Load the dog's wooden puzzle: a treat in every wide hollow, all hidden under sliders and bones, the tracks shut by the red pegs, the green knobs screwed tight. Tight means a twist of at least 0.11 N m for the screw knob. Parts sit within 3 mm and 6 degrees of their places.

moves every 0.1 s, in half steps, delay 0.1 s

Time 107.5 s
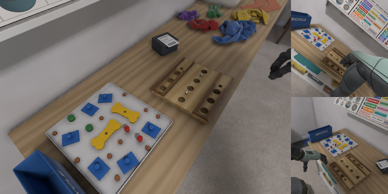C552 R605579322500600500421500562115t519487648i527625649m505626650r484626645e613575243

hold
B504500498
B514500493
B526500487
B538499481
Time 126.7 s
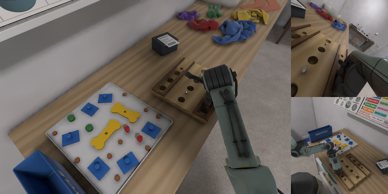C552 R570637353500600500574500567004t522538628i524569631m508553583r487550574e562604248

R500500500
hold
Rt501502500
Rt500501500i500499500
Rt500499500i500501500
hold
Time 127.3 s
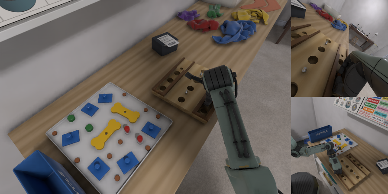C552 R570637353500600500574500567003t522538629i524569631m508553583r487550574e562604248

Rt500498500i500502500
Rt500498500i500503500m500500501r500500501
Rt500495500i499508500m500500503r500499503
Rt500496500m500500505r500499504
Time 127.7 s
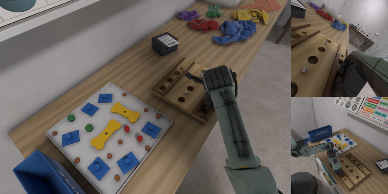C552 R570637353500600500574500567006t522536628i524571631m508553583r487550574e562604248

Rt500498500m500500505r500499504
Rt500501501r500500503
Rm500500502r500500502
Rt500501500
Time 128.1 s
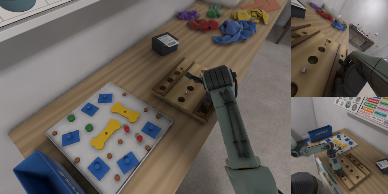C552 R570637353500600500574500567012t522534629i523578631m508552589r487548579e562604248

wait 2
R500496500
R498484499
R492468500
R472452497500494500500
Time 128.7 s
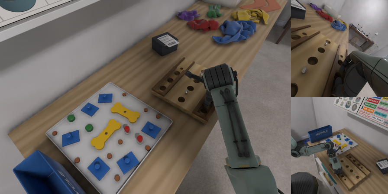C552 R569635353500600500574500567012t522534629i523578631m508552589r487548579e562604248

R453448496500486500500
R447458496500476500500
R448474494498468499500
R450486495498464499500
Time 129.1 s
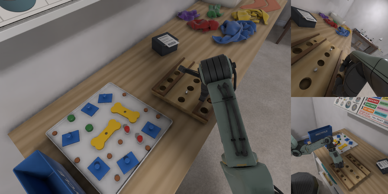C552 R560625353500600501565499576012t522534629i523578631m508552589r487548579e560603250

R448492494499464502500
R448494494499464502500
R448494494500464500500
R448496494500464500500
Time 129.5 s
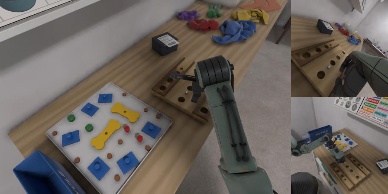C552 R548623351501600500541500591012t522534629i523578631m508552589r487548579e559604248

R449500497499462502500
R450502495499464502500
R448500494501464502500
R448500494501464502500
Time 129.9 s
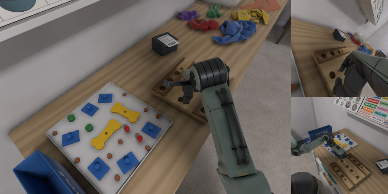C552 R537623350501600500515500599012t522534629i523578631m508552589r487548579e558604246

R448500494499464502500
R448500494500464500500
R449500497500464500500
R449502497499464502500
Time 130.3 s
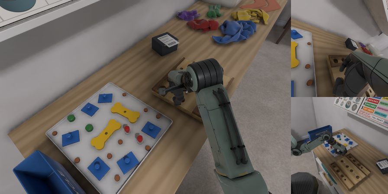C552 R525623349501600500487500599012t522534629i523578631m508552589r487548579e557604247

R448502494499464502500
R448502494499464502500
R450504495499464502500
R450506495499464502500
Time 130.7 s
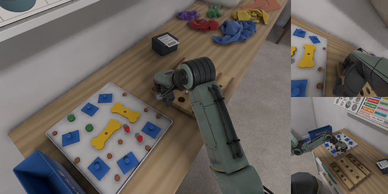C552 R513624348501600500460500592012t522534629i523578631m508552589r487548579e556603249

R448508494500464500500
R445512496500468500500
R450520495499474502500
R464522497499484502500
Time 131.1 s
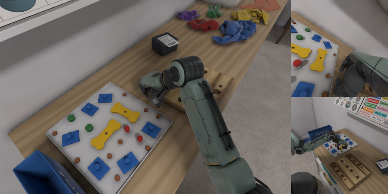C552 R502626347501600500438501578012t522534629i523578631m508552589r487548579e553602252

R480518499
R492510500
hold
hold
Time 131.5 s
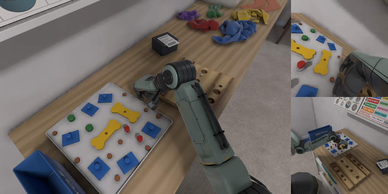C552 R498630347501600500434500575012t522534629i523578631m508552589r487548579e552601253

R500498500
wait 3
R501516498
R501536498
R501548498
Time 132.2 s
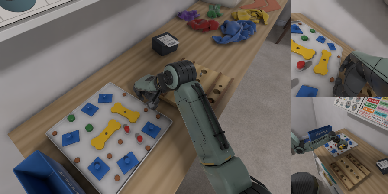C552 R498631347500600500434500576012t522534629i523578631m508552589r487548579e552602252

R500550500
R500540500502498501500
R500524500
R501510498
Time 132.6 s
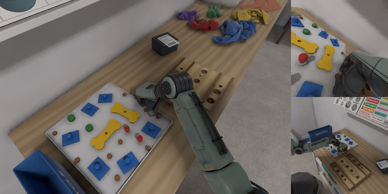C552 R498641347500600500434500575012t522534629i523578631m508552589r487548579e553603250

R500502500
R500500500
hold
Rt500501500i500498500
Rt500504500i500495500
hold
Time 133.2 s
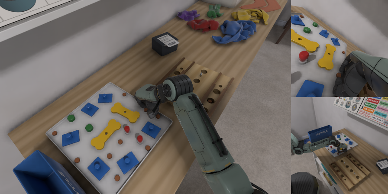C552 R498642347500600501434500575011t522534629i523578631m508552589r487548579e553603249

Rt500504500i501495500
Ri501495500
Ri501495500
Rt500502500i500495500
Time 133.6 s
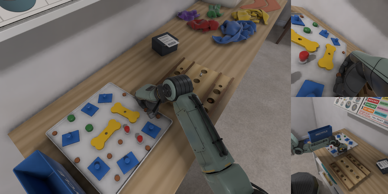C552 R498642347500600501434500575004t522539629i524572631m508552589r487548579e553603249

Rt500499499i500499499m500500499
Rt500500499m500500497r500500497
Rm500500496
Rt500503499i500497499m500500496r500500496
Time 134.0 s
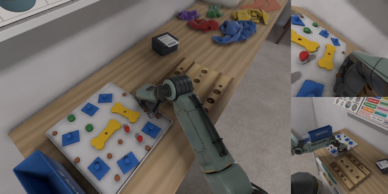C552 R498642347500600501434500575004t522538628i524570631m508552588r487548579e553603249

Rm500500497r500501497
Rm500500498
hold
Rm500500499r500500499
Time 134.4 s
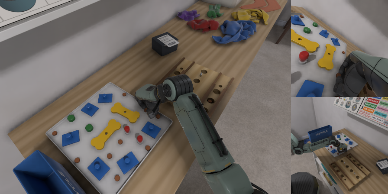C552 R498642347500600501434500575003t522538628i524569630m508552583r487549574e553603249

hold
R500500500t501502500
R500498500
R500496500
R500490500
R500480500
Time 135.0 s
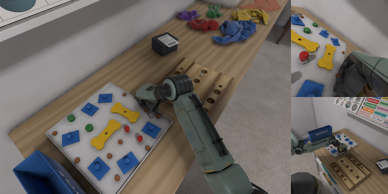C552 R498641347500600500434500575003t523538629i524569630m508552583r487549574e553603249

R499466502
R503446505
R508432510500502500500
R514442516498512499500
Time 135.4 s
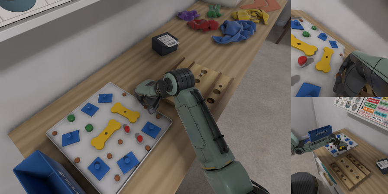C552 R498634347500600501434499575003t523538629i524569631m508552583r487549574e553602251

R517458521498522499500
R518472525500528500500
R520480526500532500500
R519486528500534500500
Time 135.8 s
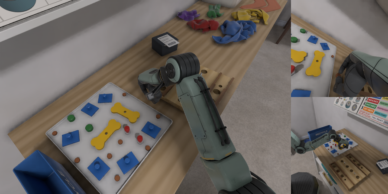C552 R502624352500600500446500584003t523538629i524569631m508552583r487549574e551600255

R521490530500534500500
R523496531500534500500
R523498529501534498500
R521500528501534498500t500503499i500498500
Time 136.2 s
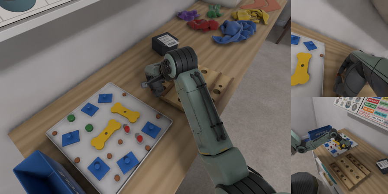C552 R507622358499600500469500595003t523538629i524569631m508552583r487549574e550599258

R521500530500534500500
R523504531500534500500
R523504529502534499500
R523506529502534499500
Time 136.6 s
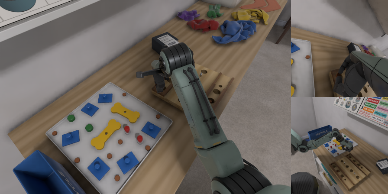C552 R511622365499600499495500600003t523539629i524569631m508552583r487549574e548597261

R521510528501534498500
R521516528501532498500
R520522526501528498500
R514522518500518500500
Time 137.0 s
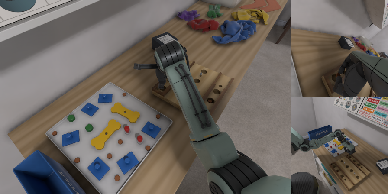C552 R516624371500600500520500598003t522539629i524569631m508552583r487549574e546595265

R508516510
R503510503
R502504501
hold
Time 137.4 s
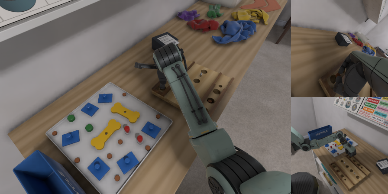C552 R519628374499600500528500596003t522539629i524569631m508552583r487549574e546594267

hold
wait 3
R500510500
R501520502501502498500
R501526502
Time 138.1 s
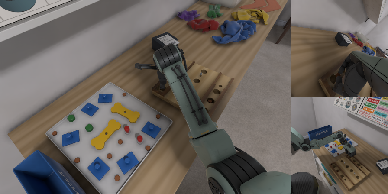C552 R519629374500600500528500596003t522539629i524569631m508552583r487549574e546594267

R501526502
R502520501
R500512500
hold
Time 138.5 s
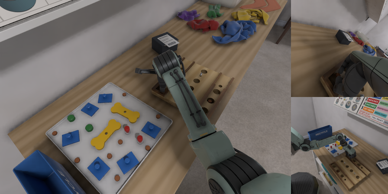C552 R519634374500600500529500596003t522539629i524569631m508552583r487549574e546594266

hold
hold
Rt500501499i500499499
Rt499500500i500499500
Rt500499500i500501500
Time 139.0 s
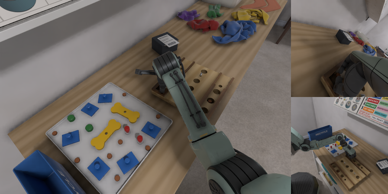C552 R519635374500600500529500596003t522539629i524569631m508552583r487549574e547594266

Rt500499500
Rt501498500i500502500
Rt500496500i499507500m500500503r500499503
Rt500494500i499508499m500499504r500499504
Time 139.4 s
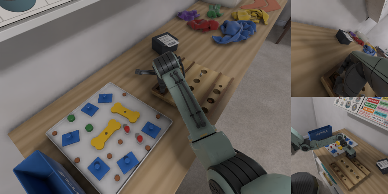C552 R519635374500600500529500596004t522538629i524570631m508552583r487549574e547594266

Rt500496500m500500505r500499505
Rt500499500m500500504
Rt500501500r500500502
hold
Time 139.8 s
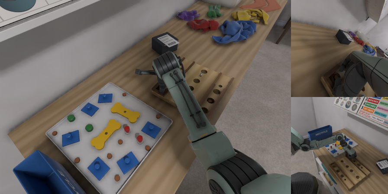C552 R519635374500600500529500596013t523533629i523578631m508552588r487548578e547594266

Rt500501500
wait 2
R499492498
R497478495
R488464482500496500500
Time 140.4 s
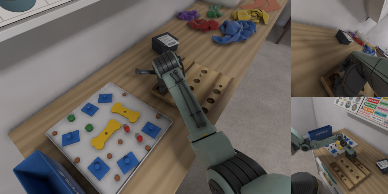C552 R519634374500600500529500596011t522535629i523578631m508552589r487548579e546594266

R472452464500488500500
R464458449500480500500
R461472446498472499500
R462486447498466499500
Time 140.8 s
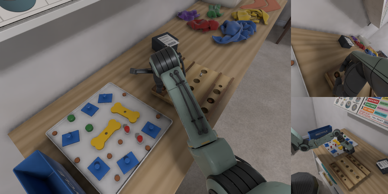C552 R513625366500600501518499598011t522535629i523578631m508552589r487548579e546596262

R462492447498464499500
R462496447498464499500
R462498449498464501500
R462500447498464501500
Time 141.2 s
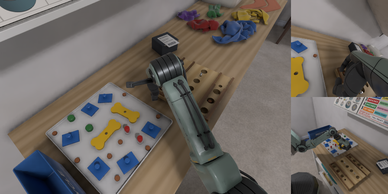C552 R505623354501600501491499600011t522535629i523578631m508552589r487548579e547600255

R462500447499464502500
R464502449500464500500
R462500449498464499500
R462502447498464501500
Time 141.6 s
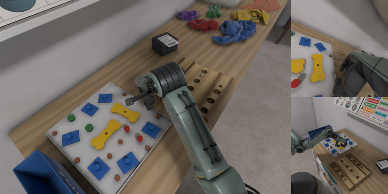C552 R496623343501600501465500594011t522535629i523578631m508552589r487548579e549602249

R462502449499464502500
R462500449498464501500
R462500447498464499500
R464500447500464500500
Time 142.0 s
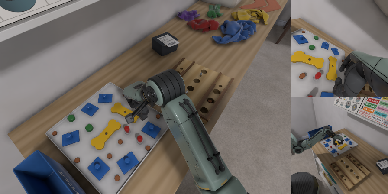C552 R488623331501600500441500580011t522535629i523578631m508552589r487548579e550604245

R464500449499464502500
R464502449498464501500
R462502449498464499500
R462502449498466499500
